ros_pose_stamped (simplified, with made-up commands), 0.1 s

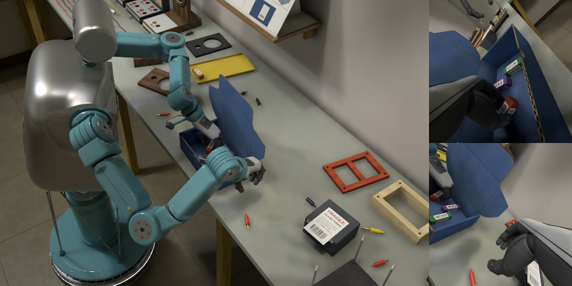R 533 -398 931, 5 3 -100, 86 50 6, 35, tips 16 22 124, 21 72 125, 4 71 125. L 489 -98 805, 14 15 -98, -74 68 0, 17, tips 16 -28 124, 21 -61 125, 4 -59 125. Base. Camera 260 -1211 1969, 15 69 -71, 98 -22 -1
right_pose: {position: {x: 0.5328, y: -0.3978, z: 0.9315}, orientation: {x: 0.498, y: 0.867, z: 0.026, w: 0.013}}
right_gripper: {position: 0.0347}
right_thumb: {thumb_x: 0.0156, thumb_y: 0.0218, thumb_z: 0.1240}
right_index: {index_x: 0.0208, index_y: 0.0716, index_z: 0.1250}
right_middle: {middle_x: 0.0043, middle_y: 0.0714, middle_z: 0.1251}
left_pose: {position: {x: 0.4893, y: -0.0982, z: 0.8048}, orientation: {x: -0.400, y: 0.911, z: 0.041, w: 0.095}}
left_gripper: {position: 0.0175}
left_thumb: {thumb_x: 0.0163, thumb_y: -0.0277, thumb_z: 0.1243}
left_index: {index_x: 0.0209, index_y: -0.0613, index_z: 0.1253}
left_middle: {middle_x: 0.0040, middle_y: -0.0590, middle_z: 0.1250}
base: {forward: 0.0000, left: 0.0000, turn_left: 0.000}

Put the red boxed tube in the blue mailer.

right_gripper: {position: 0.0346}
right_thumb: {thumb_x: 0.0153, thumb_y: 0.0212, thumb_z: 0.1240}
right_index: {index_x: 0.0208, index_y: 0.0715, index_z: 0.1250}
right_middle: {middle_x: 0.0044, middle_y: 0.0718, middle_z: 0.1252}
left_pose: {position: {x: 0.4894, y: -0.0981, z: 0.8051}, orientation: {x: -0.400, y: 0.911, z: 0.041, w: 0.095}}
left_thumb: {thumb_x: 0.0163, thumb_y: -0.0267, thumb_z: 0.1243}
left_index: {index_x: 0.0209, index_y: -0.0623, index_z: 0.1253}
left_middle: {middle_x: 0.0040, middle_y: -0.0600, middle_z: 0.1250}
base: {forward: 0.0000, left: -0.0001, turn_left: 0.000}
